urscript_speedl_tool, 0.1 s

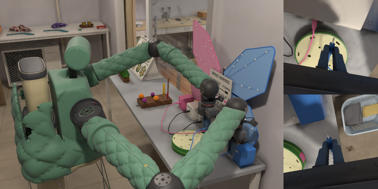R 372 755 1060, 1 100 0, 32 0 -95, 10. L 304 754 1263, 0 100 0, 32 0 -95, 11. Base. Camera 859, -1 41 91, 100 2 0

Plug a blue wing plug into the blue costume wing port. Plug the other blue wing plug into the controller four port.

speedl(in_tool([0.026, -0.091, 0.118, 0.00, 0.00, 0.00]), a=5) # right
rq_move(254) # right
speedl(in_tool([0.026, 0.088, 0.121, 0.00, 0.00, 0.00]), a=5) # left
rq_move(254) # left
set_base([0.000, 0.000, 0.00])
